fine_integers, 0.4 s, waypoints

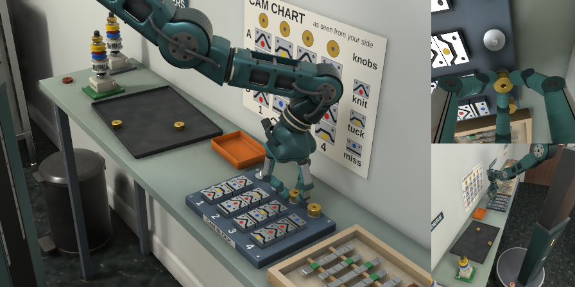R 547 5 49, 14 -1 -99, 99 -1 14, 20, tips 0 -18 151, 16 9 151, -16 9 152. Base. Camera 462 -977 729, -7 86 -50, 100 7 -1
54722,491,4948,21571,21325,1382,1985,0,-1773,15107,1559,900,15100,-1641,947,15193,0,0,0

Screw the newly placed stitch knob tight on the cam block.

54674,312,4961,29626,8986,2001,505,0,-679,14611,-60,-11,14187,103,-20,14193,0,0,-7
